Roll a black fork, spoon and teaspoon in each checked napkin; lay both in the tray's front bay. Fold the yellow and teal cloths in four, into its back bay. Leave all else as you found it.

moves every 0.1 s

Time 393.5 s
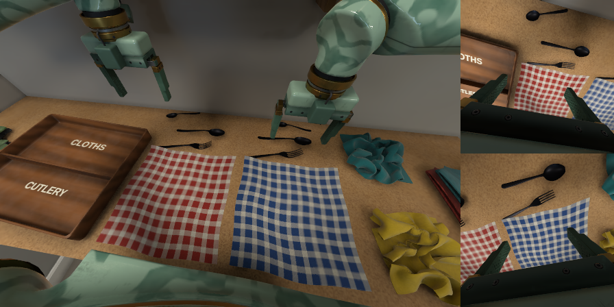C554 R541570315500600500599500485110e604506278 L446557337500600500599500485110e389519296 E509554

R500499499 L500499499
E510499
E535495
R500500500 E569490
L500500500 E600486
E618484
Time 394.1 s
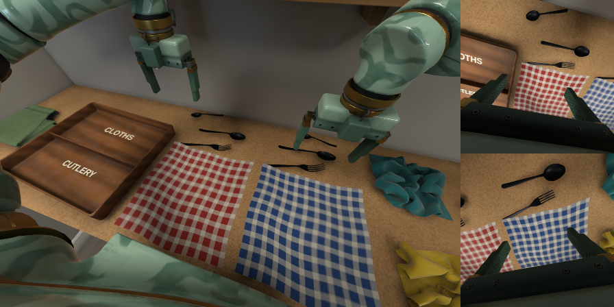C552 R558570303500600500593500464110e611506254 L471557346500600500593500464110e406520318 E522552

E616484
E595487
E561492
hold
hold
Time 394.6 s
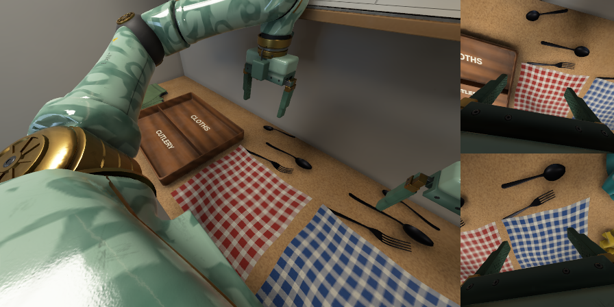C548 R584571270500600500568500427110e610507202 L524558347500600500568500426110e454521350 E548549

hold
hold
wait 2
E498500
E486500
E463500
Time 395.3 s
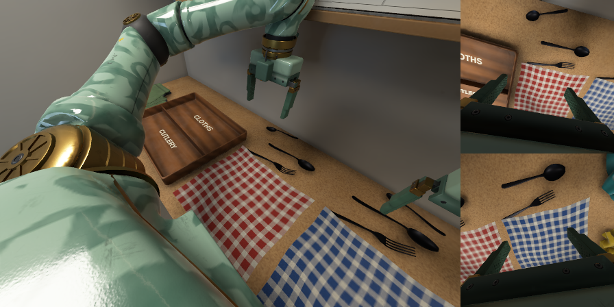C548 R584571269500600500567500426110e609507201 L525559347500600500567500426110e455521351 E549549

E433500
E402500
E375500
E353500
E339500
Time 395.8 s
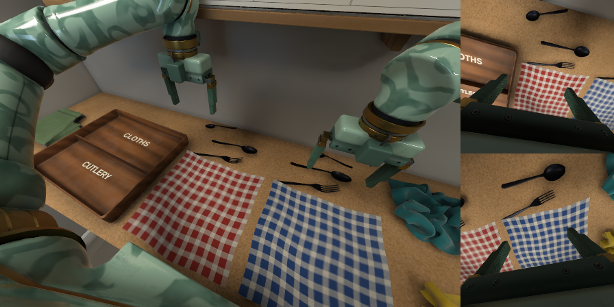C548 R555571305500600500595500468110e610507258 L465559344500600500595500468110e402521313 E519549

E334500
E337500
E349500
E368500
E395500
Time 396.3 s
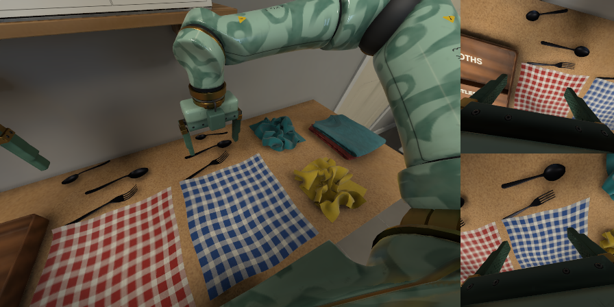C548 R483571321500600500587500549110e555507330 L394559281500600500588500548110e374521214 E472549

E427500
hold
hold
hold
hold
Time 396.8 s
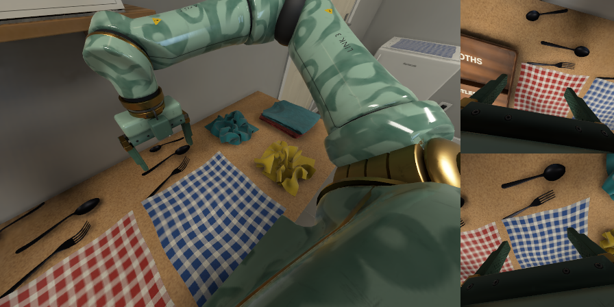C548 R461571314500600500572500569110e528507341 L385559253500600500573500569110e383521182 E457549

hold
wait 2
E505500
E525503
E556507
E591511
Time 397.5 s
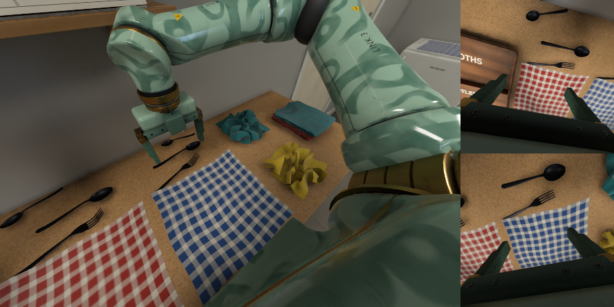C549 R472571318500600500580500559110e542507337 L389558267500600500581500559110e378520198 E464550

E618514
E631515
E627515
E607512
E574509
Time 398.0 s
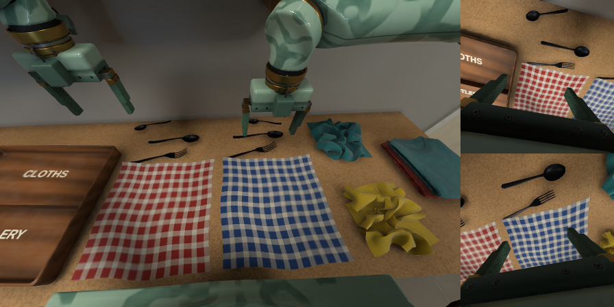C553 R528570320500600500600500501110e596506294 L431557327500600500600500501110e381519278 E500554

hold
hold
hold
hold
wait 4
R498500498499501501500
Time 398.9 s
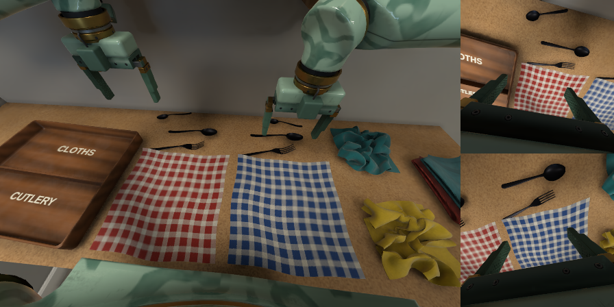C554 R536569317500600500600500491110e601506285 L440557334500600500600500491110e386519289 E506554

R494501496498502503500
R490502493496503506500e500503501
R486502490494505508500e501501500
R482502489493507510500e500503501
R477501487491508512500e500506502
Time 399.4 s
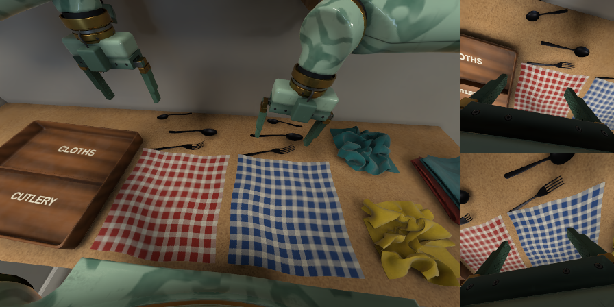C554 R530571314489599492598510484110e601507285 L440557334500600500600500491110e386519289 E506554

R473501485489510513500e501508504
R470497484487513515500e501509503
R467494483484515517500e504511502
R464489484482518519500e503511502
R461485486479521519500e502512503
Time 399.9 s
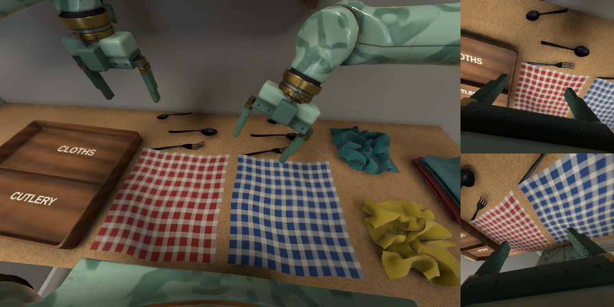C554 R514569306458587475585528456110e602512287 L440557334500600500600500491110e386519289 E506554

R460480490476523519500e502513503
R460476494473525520500e502514503
R462470501470528520500e503514502
R465468508466530519500e504517502
R468467517462531519500e502518503
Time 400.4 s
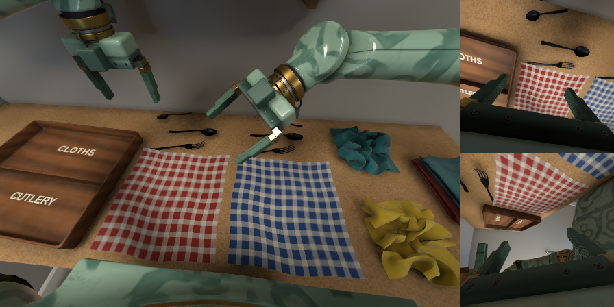C554 R494556305420552469544515412110e602518288 L440557334500600500600500491110e386519289 E506554

R473467527460532518500e503518502
R480471536457533516500e502518502
R487477543453534515500e503519501
R493486549450534514500e503520501
R499497553449533513500e500519502
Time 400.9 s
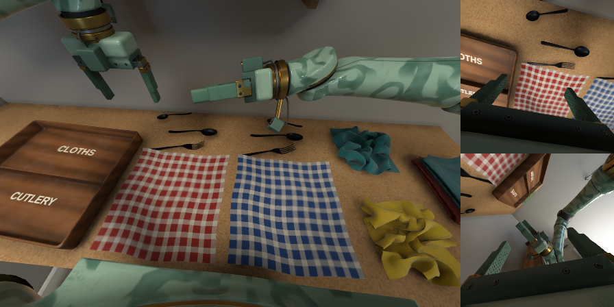C554 R485544324401512501493445417110e603527289 L440557334500600500600500491110e386519289 E506554

R504508553448532511500
R508519550447531509500
R511530544446530508500
R512540536446529507500
R513547525447528505500e495517503
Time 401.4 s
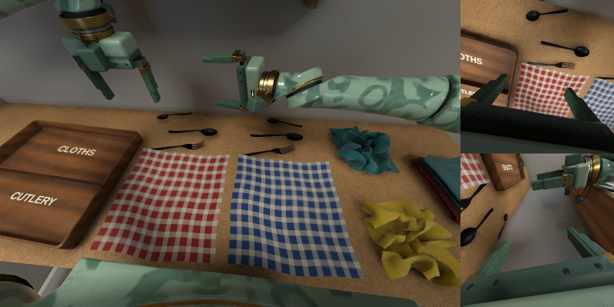C554 R489556348411519542482402506110e601534291 L440557334500600500600500491110e386519289 E506554

R513552513448526503500e494516503
R513554502450523500500e494512503
R514552493454521496500e493507504
R515548484458518492500e493502504
R517542478463515488500e493496504
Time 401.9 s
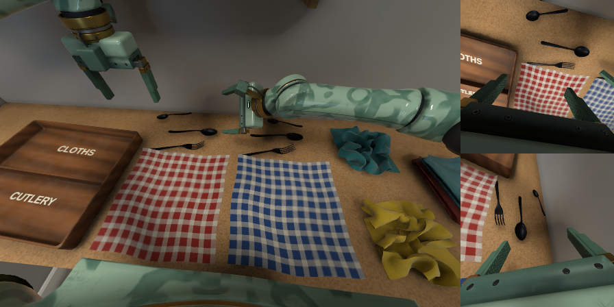C554 R495580349430556543498437578110e598539293 L440557334500600500600500491110e386519289 E506554

R521534475469511484500e492490505
R526525475475507480500e492485505
R530517477481503478500
R532508479485499478500
R533501483489497479500
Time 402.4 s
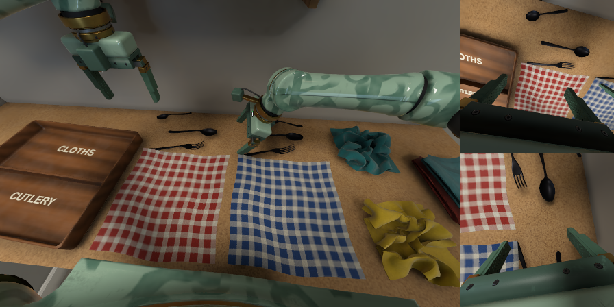C554 R508594337459589518500480598110e595532294 L440557334500600500600500491110e386519289 E506554

R532496487492496480500
R530493490494495481500
R527491492495495484500
R524490494496495486500
R520491495497496489500
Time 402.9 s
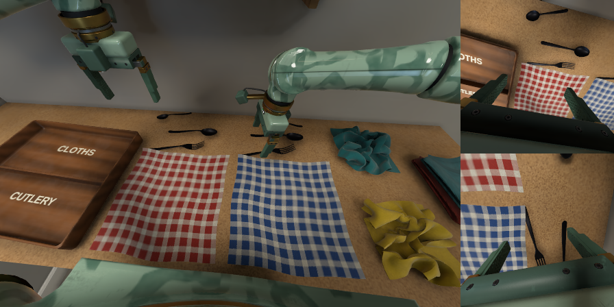C554 R524592331488599504489495599110e592521294 L440557334500600500600500491110e386519289 E506554

R515492497497497492500
R510494497498498494500
R506496499
hold
R501499500500500499500
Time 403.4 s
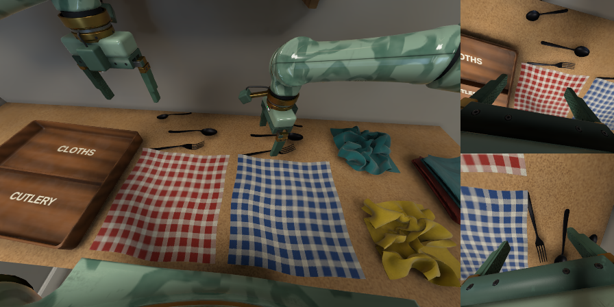C554 R530589330499600500485500599110e592518294 L440557334500600500600500491110e386519289 E506554

hold
hold
L501503499500504500496
L503506499500509500493
R500500499 L504509499500512500500
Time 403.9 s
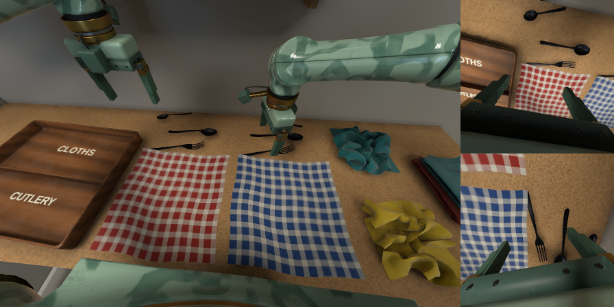C554 R530589330500600500485500599110e591517294 L441558334500600500599500485103e386520289 E506554

L505510499500512500495
L505510499500513500500
L505510499500514500495
L504511499500514500500
L504512499501515500495
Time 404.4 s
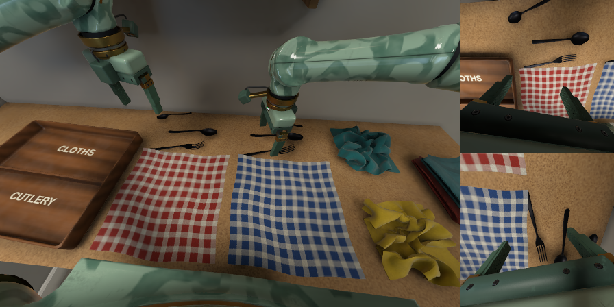C554 R530589329500600500485500599110e591517294 L443564334500600500592500462093e387525291 E506554

L505512499500515500500
L506512499500516500495
L506513499500516500500
L506513500500516500494
L505513500500516500500
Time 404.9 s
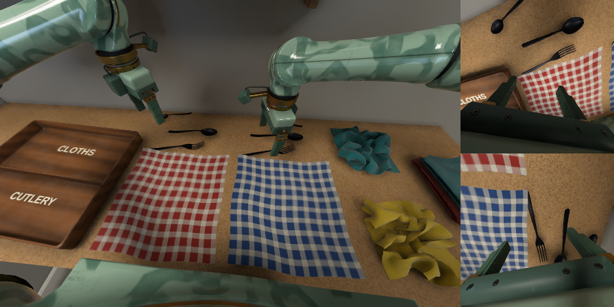C554 R530589329500600500485500599110e591517294 L446570333500600500578500437077e388530293 E506554

L505513500500517500495
L506513499500517500500
L506513499500517500495
L506513499501516500500
L505512499501516500495
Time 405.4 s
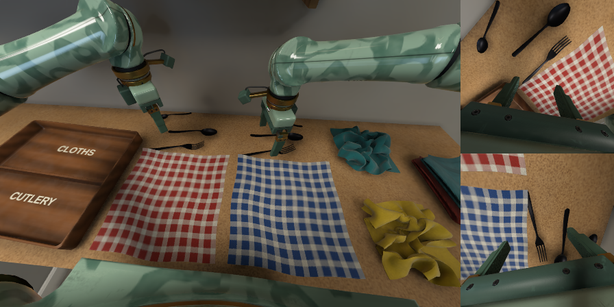C554 R530589329500600500485500599110e591517294 L449578333500600500555500416067e390536294 E506554

L505512499500515500500
L505511499500515500496e504515502
L505511499500515500500
L505511499500514500495
L504510499500513500500
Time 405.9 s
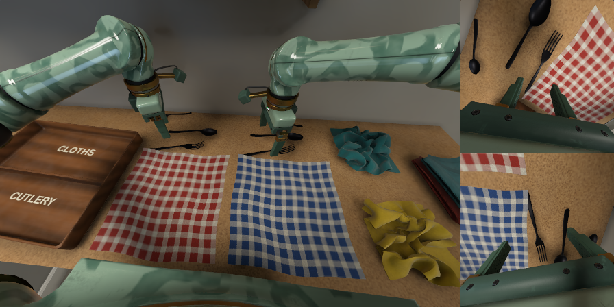C554 R530589329500600500485500599110e591517294 L451583333500600500533500405053e392543295 E506554

L504510499500512500497
L504509499500512500500
L504508500501510500500
L502505500500506500500
hold
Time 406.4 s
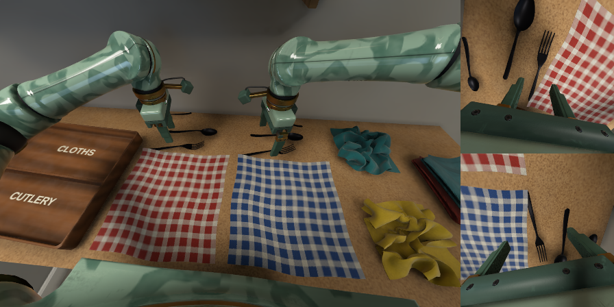C554 R530589329500600500485500599110e591517294 L453588333500600500512500401050e393547296 E506554

hold
L500499499
hold
hold
L500499499
hold
L500499499
L500499499
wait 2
R501505499500500500481 L500506500501500500494
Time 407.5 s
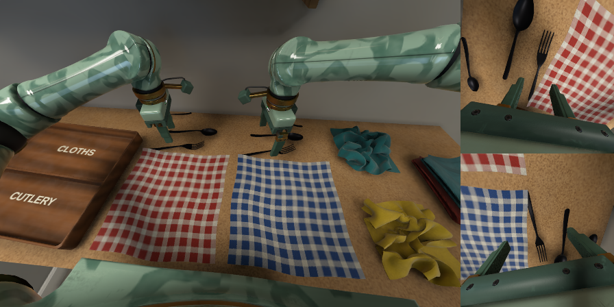C554 R530589329500600500485500599110e591517294 L453588333500600500512500401050e393547296 E506554

R502511499500500500460 L501512500501500500486
R502516499500500500461 L501516500
R502517500500500500467 L502517500500500500491
R502518499 L502519500
R503518499500501501480 L502518501500500500494
